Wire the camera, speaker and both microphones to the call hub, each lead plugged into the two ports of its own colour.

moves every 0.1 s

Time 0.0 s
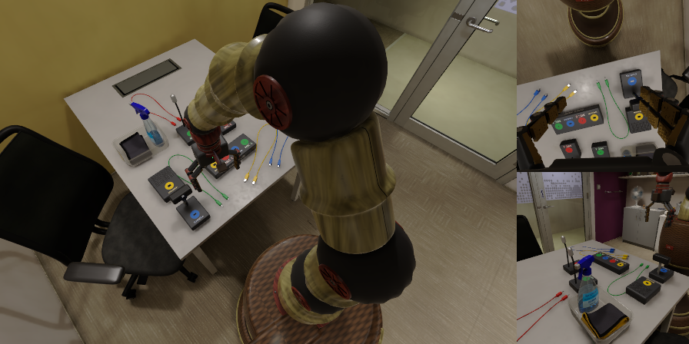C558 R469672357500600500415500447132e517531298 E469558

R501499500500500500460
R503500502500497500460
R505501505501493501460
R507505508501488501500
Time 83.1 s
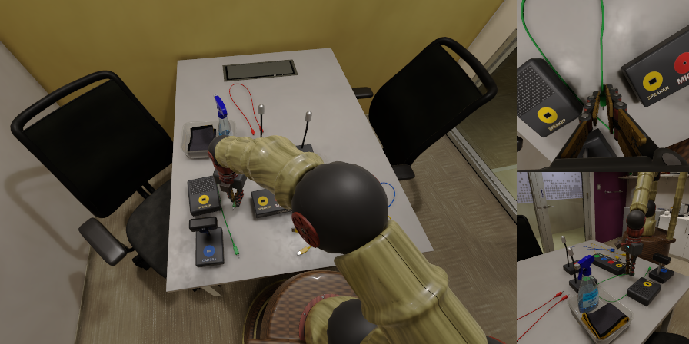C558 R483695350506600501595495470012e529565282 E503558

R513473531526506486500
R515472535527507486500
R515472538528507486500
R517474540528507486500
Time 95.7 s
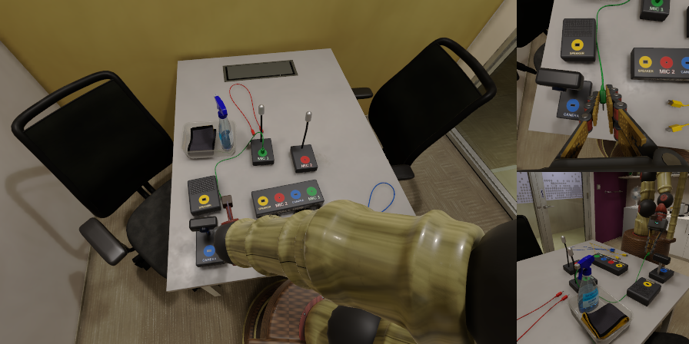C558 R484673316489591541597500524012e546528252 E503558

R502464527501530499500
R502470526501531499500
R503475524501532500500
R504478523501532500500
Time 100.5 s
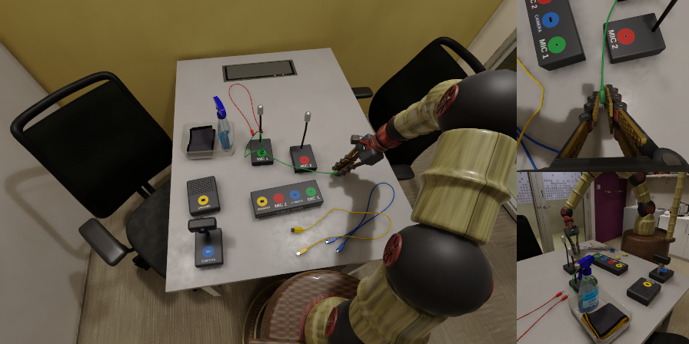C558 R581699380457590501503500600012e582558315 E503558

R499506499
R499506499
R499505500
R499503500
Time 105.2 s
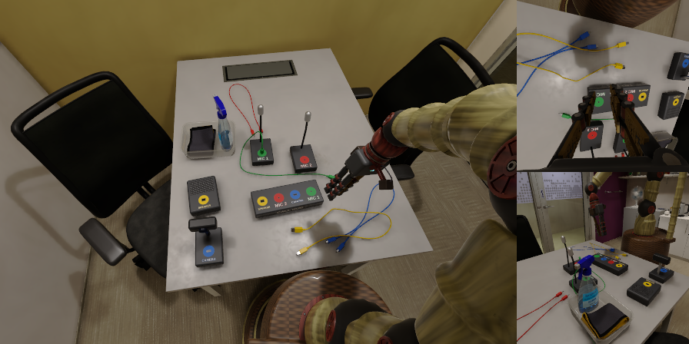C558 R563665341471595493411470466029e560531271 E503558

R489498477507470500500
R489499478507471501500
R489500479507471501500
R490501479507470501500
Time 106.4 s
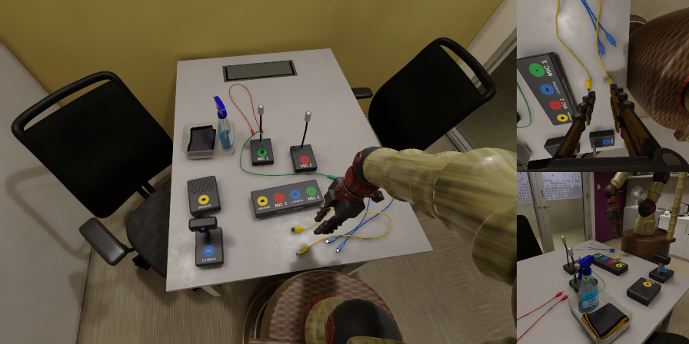C558 R549672316480598490517494402029e553530250 E503558

R490516481505471502500
R489523481504477502500
R490529483503484501500
R493530487502492500500
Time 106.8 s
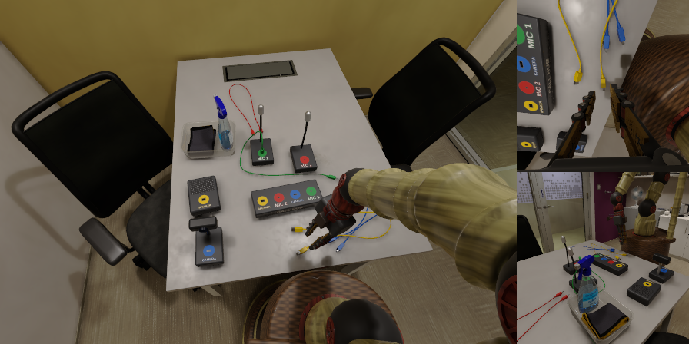C558 R545683309482598490546499411029e553532252 E503558

R497526492
R500518496
R501510499
R500504499
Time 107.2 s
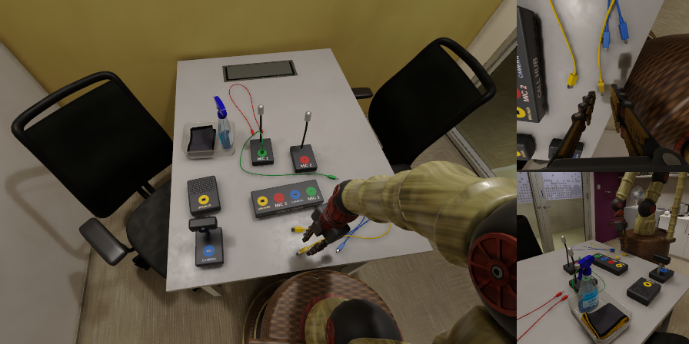C558 R544690308482598490547499412029e553535258 E503558

hold
hold
hold
hold
R502499499
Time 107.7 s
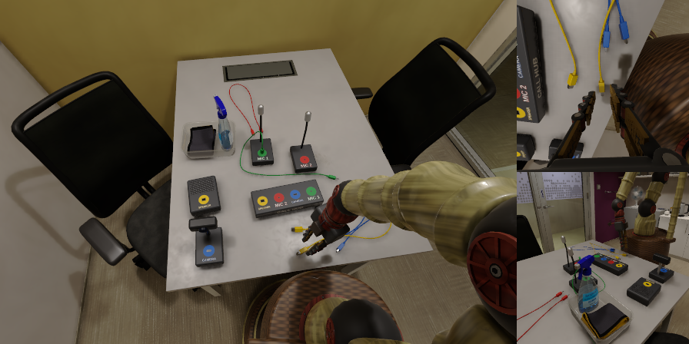C558 R544690308482598490547500411029e553535258 E503558

hold
R502499499
hold
hold
hold
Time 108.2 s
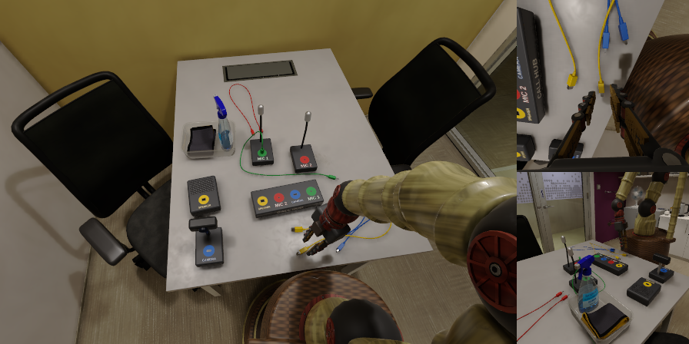C558 R545691308482598490546500411029e553535258 E503558

R501505500500499501500
R501512501
R500520501500498500500
R500524502501498500500
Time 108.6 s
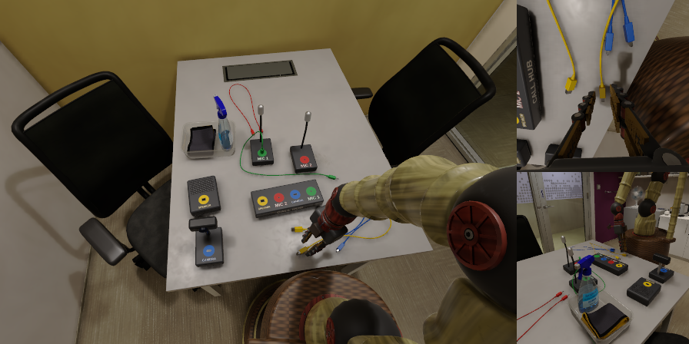C558 R544697309482598489549499413029e554538265 E503558

R500521500
R501514499
R501508498
R501505499
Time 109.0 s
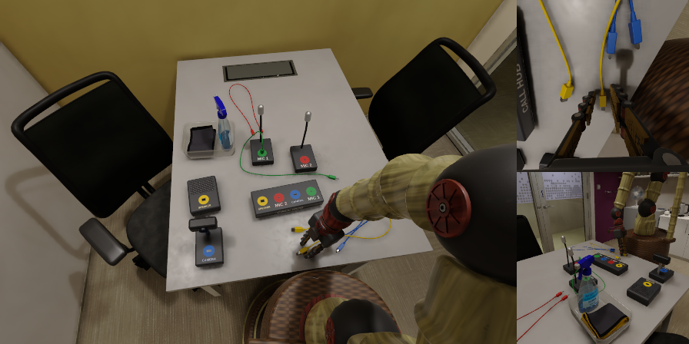C558 R544703309482598490549500413029e554541271 E503558

hold
hold
R500500499500500500471
R500501499
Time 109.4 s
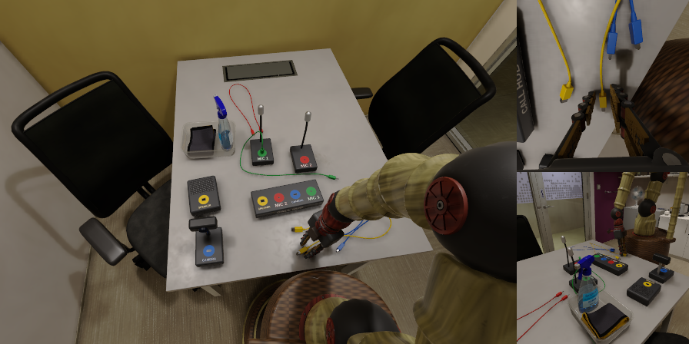C558 R544704309482598490549500413029e554542272 E503558

hold
hold
R500501500
hold
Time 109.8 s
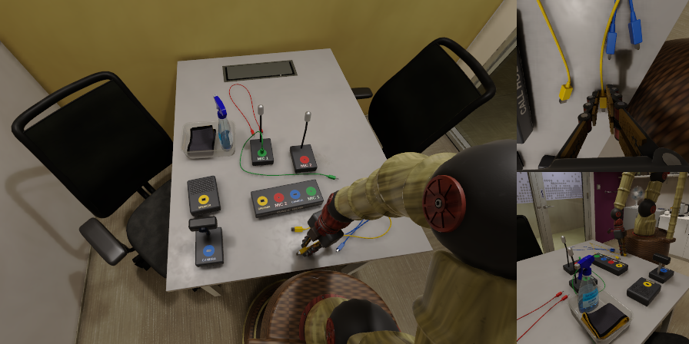C558 R544704309482598489549499413014e554542273 E503558

hold
hold
hold
hold
hold
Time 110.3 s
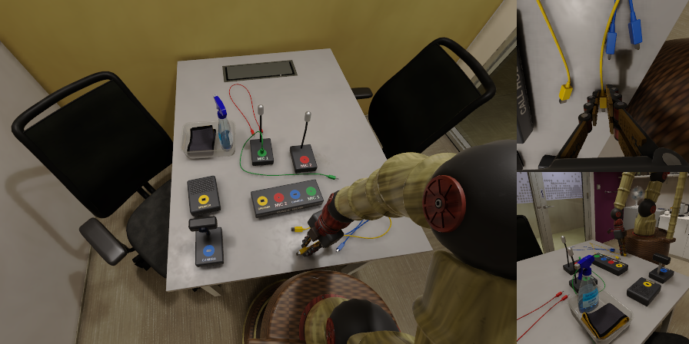C558 R544704309482598489549499413013e554542273 E503558

R500490501
R499477502
R497463503502498499500
R494454505503494497500
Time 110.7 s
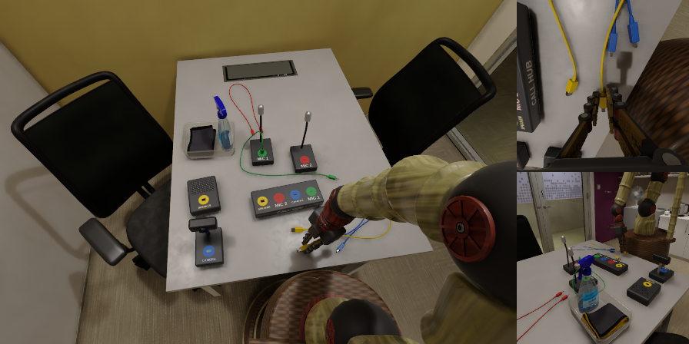C558 R544696309483598491550501413013e553537263 E503558

R488451510508488494500
R482452515512482491500
R479459515515478490500
R479467514517476491500
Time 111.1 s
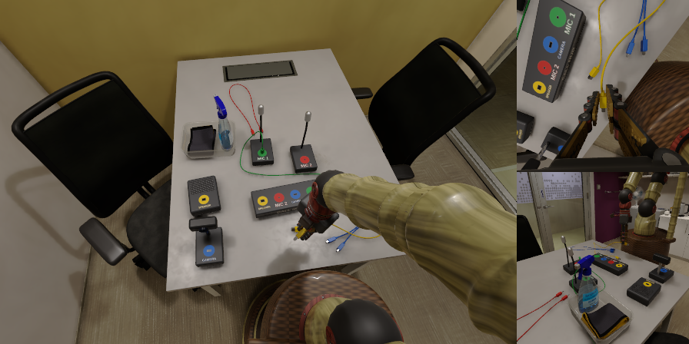C558 R537676315496600505569506428013e554532242 E503558

R479473513517475493500
R477476513517475494500
R475478514517475495500
R473480514517475496500e517503485
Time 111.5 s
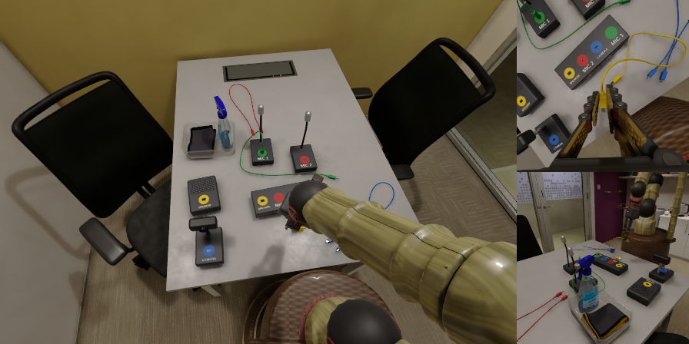C558 R527666321500595530591512461013e562533229 E503558

R472482514517474498500e516504488
R471484514517474499500e514505490
R470486515517474500500
R469488515517473501500
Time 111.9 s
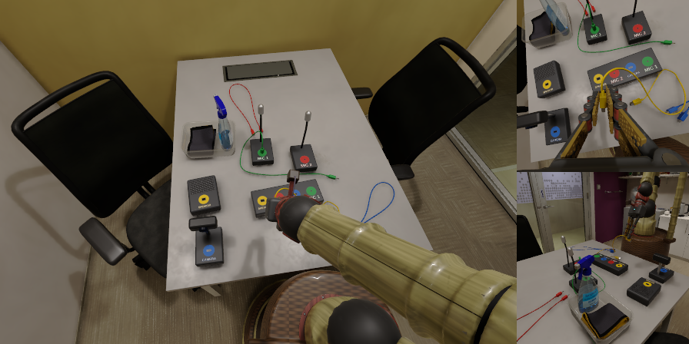C558 R514659328487585551599514501013e567535225 E503558

R468490515516473502500
R468492515515473503500
R467494515515473504500
R467496515514473505500
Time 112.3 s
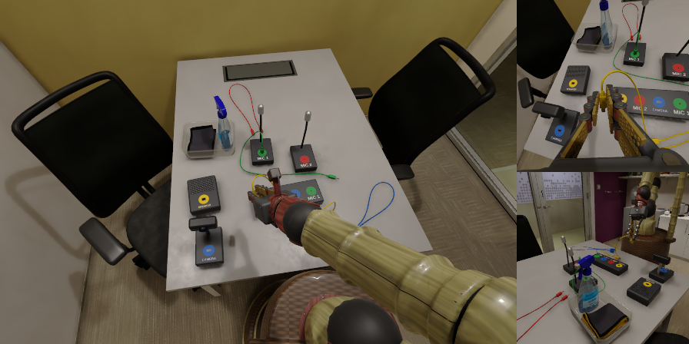C558 R499656335462572559589512543013e565538227 E503558

R468498515513472507500
R468500516512472508500
R469503516512472509500
R470504515511472509500
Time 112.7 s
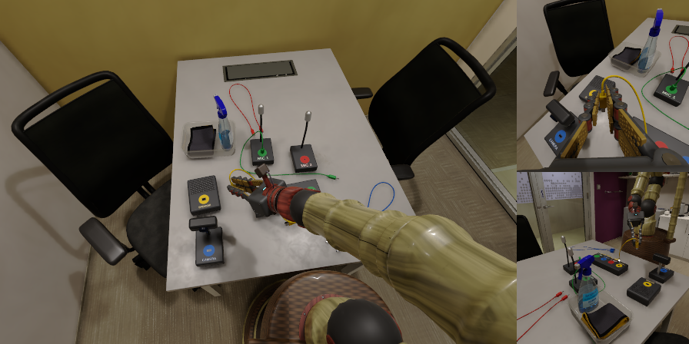C558 R484657341433556548563509577013e554539244 E503558

R471506513510472510500e480514573
R472508513508472511500
R474511513507472512500
R475513513506472513500
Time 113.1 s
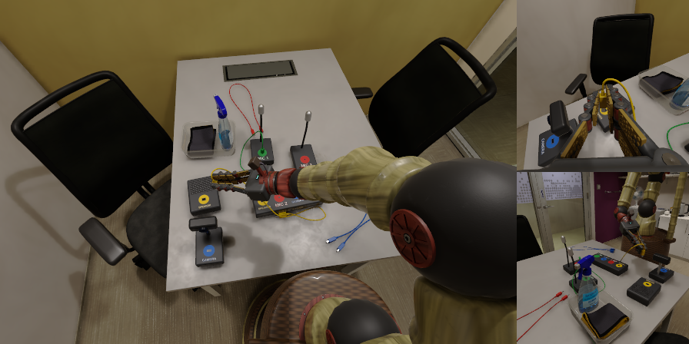C558 R471661346411541521524504597013e547547274 E503558

R475517512504473513500
R476522511503474512500
R478527508502478511500
R480531506501483509500
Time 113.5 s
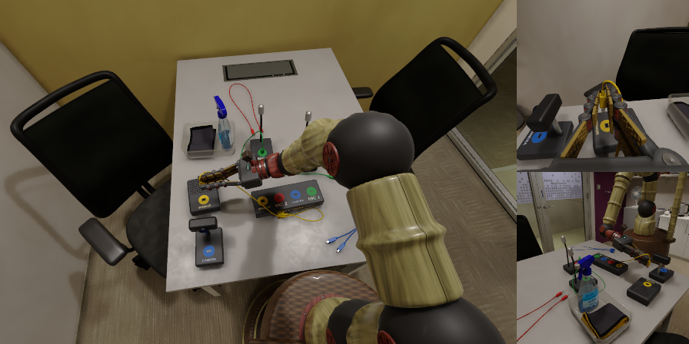C558 R461669349404526489488501599013e540566304 E503558

R486530503500490506500
R492527501
R498518500501500500500
R500510499
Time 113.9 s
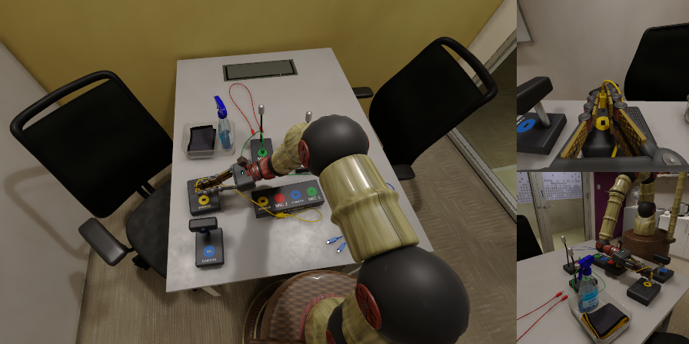C558 R455682350405519476475500597013e535579314 E503558

R501505500
hold
hold
R501498499
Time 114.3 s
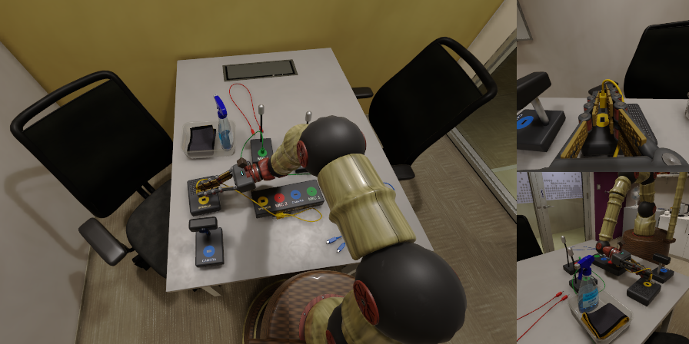C558 R455684351405520476475500597013e535580315 E503558

hold
hold
hold
R501497499
hold
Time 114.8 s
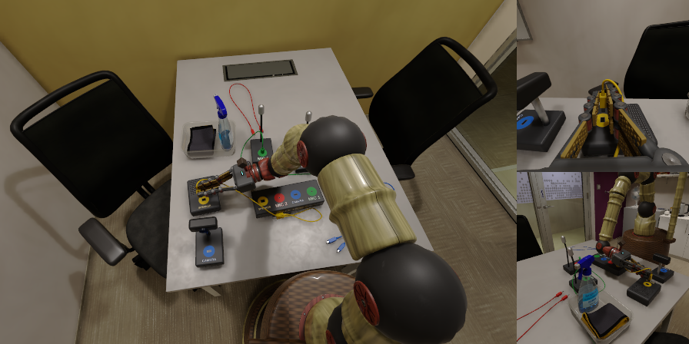C558 R455684350405520476475500597013e535579315 E503558

hold
hold
R505503499
R509507499
R508508499500501501500
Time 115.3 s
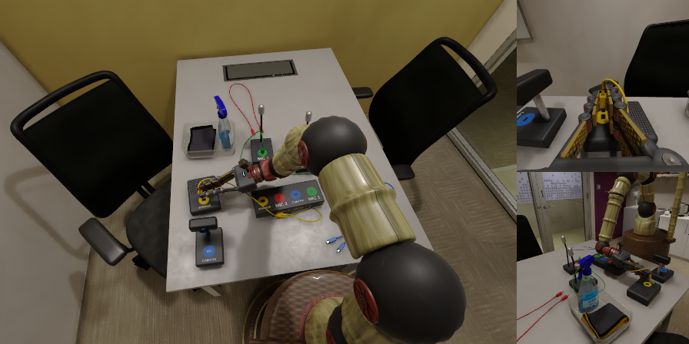C558 R457685350405520476475500597013e536581316 E503558

R503507499
R500505498500500500500
R499503498
R500501499
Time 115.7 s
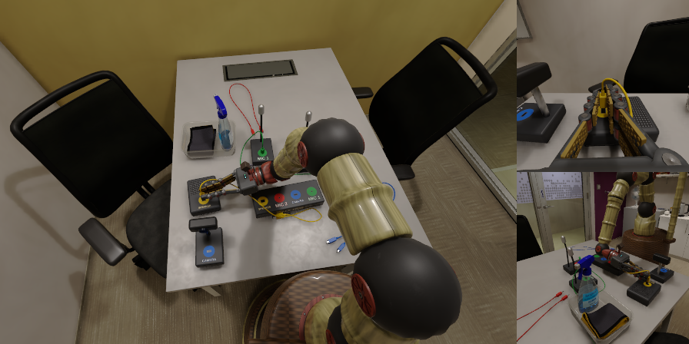C558 R457688350405520476476500597013e536583317 E503558

R500502499
R500503499
R501504499
hold
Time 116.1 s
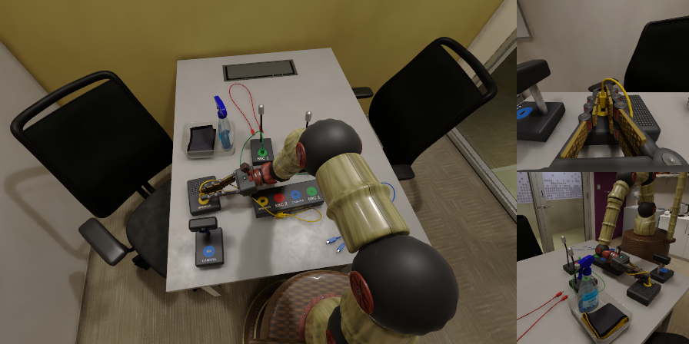C558 R457690350405519476476500597013e535585318 E503558

R501501499
R501501499
hold
hold
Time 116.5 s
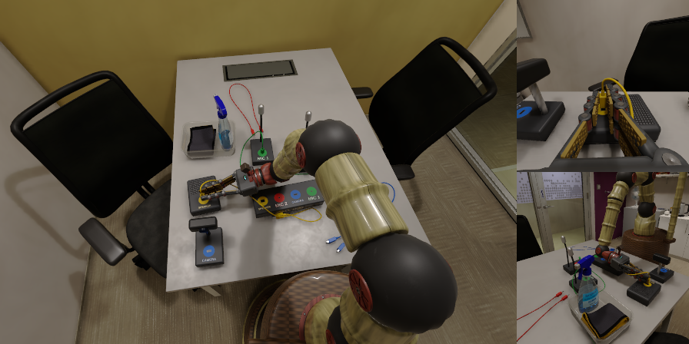C558 R457691351405519476476500597013e535585319 E503558

R500503499
R500506499501500498500
R500509499
R500512499501500497500
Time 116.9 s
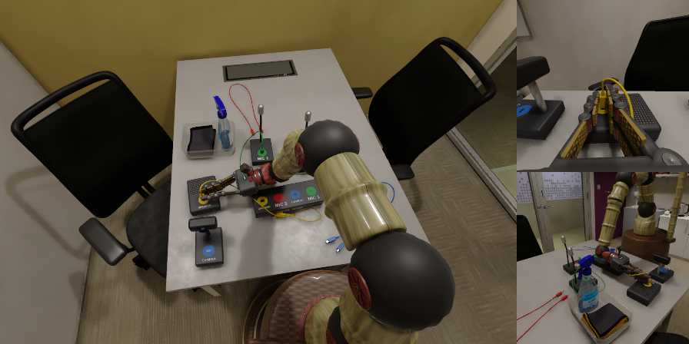C558 R456692351405519476475499597013e534586320 E503558

hold
hold
R500507499500501497500
hold
R500503499500501498500
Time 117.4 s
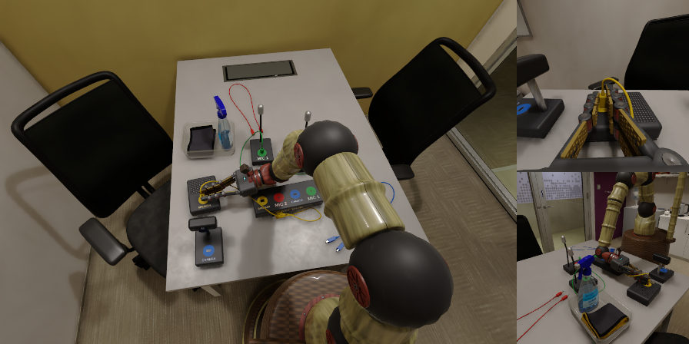C558 R456692351405520476475499597013e534587321 E503558

R500500499
R501497499500501499500
R501496499500500500500
hold
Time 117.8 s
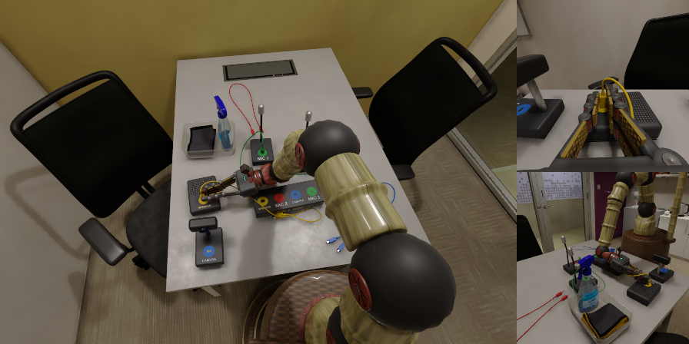C558 R457692350405520476476500597013e535586319 E503558

hold
R501496499500500500517
hold
hold
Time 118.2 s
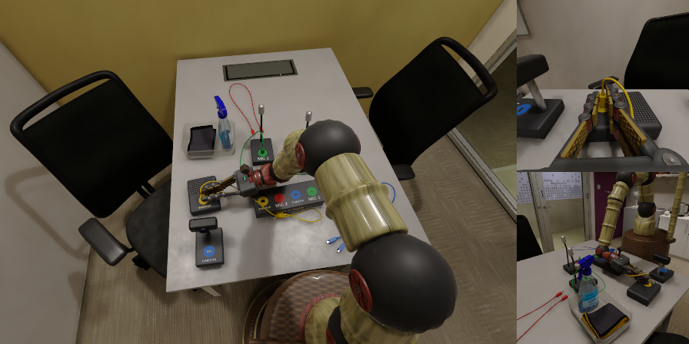C558 R457692350405521476476500597013e535585318 E503558

R501496499500500501500
hold
hold
hold
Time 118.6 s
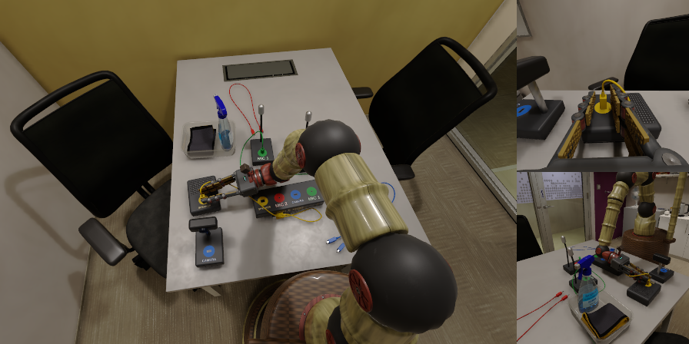C558 R457691350405520476476500597030e535585319 E503558

hold
hold
hold
R508497501500500500492
R516494503
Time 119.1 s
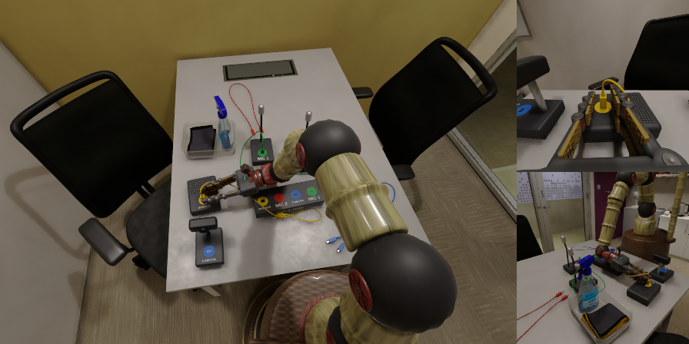C558 R457692350405520476476500597030e536585319 E503558

R522484504
R524473503500501500500
R529463500498506497500
R534458496495512494500
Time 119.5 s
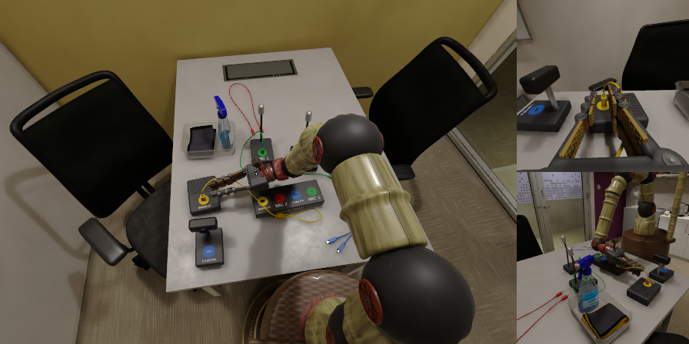C558 R468682352404522480480502598022e543576313 E503558

R533463493492519492500
R528473492489523491500
R524482492487525491500
R521486493486526491500
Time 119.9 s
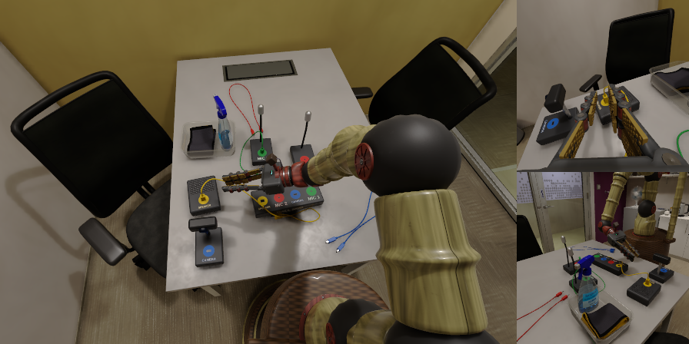C558 R480670350406533507513517598022e549557293 E503558

R521488492486527492500
R521489491486527494500
R522490491486526495500
R522491492485526495500
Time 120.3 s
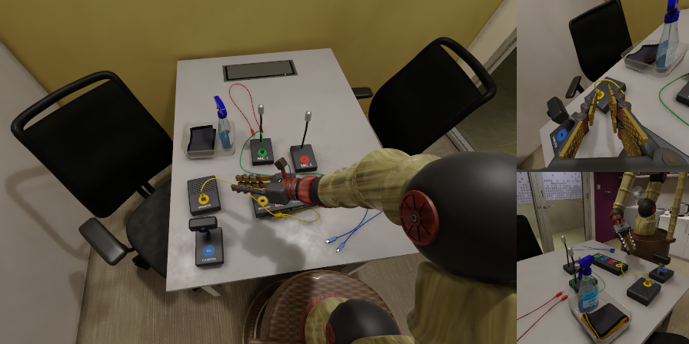C558 R488666347416544532547531582022e551544270 E503558

R522491492485527496500
R522492492485527498500
R522493492485527499500
R523495493485527499500
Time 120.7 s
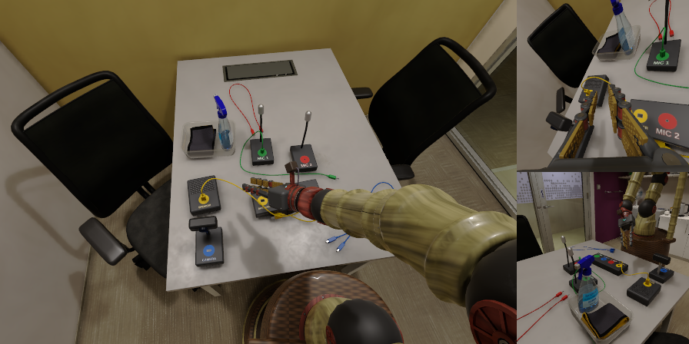C558 R499663344437558552578545544022e552537250 E503558

R523496492486527499500
R522496493486527500500
R522496493486527501500
R522498494485528501500
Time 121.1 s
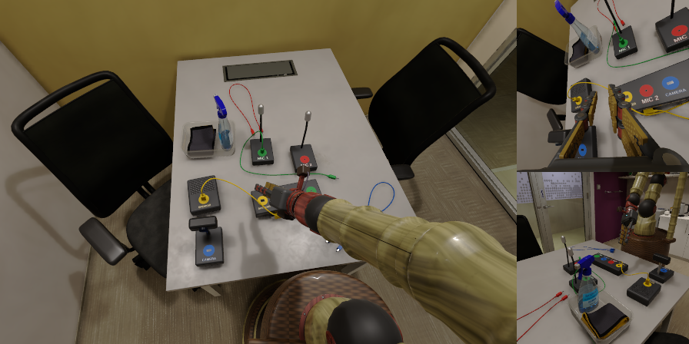C558 R509662341459570559587550500022e556534237 E503558

R521499494485528502500
R521500495486527503500
R521501495487527503500
R521501495486528503500
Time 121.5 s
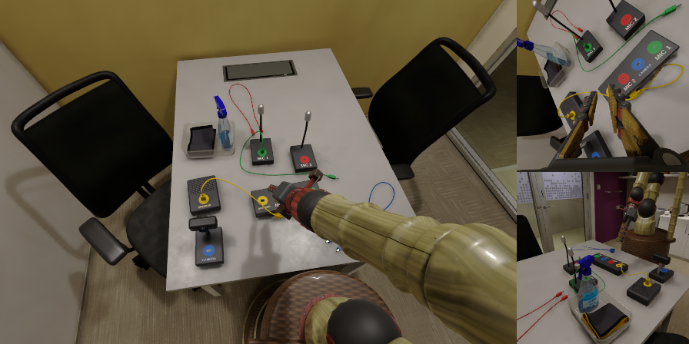C558 R517663339480581555575549456022e558530235 E503558

R520502495486528503500e497494510
R519504496486527503500e497499510
R519504496487527504500
R519504496487528504500
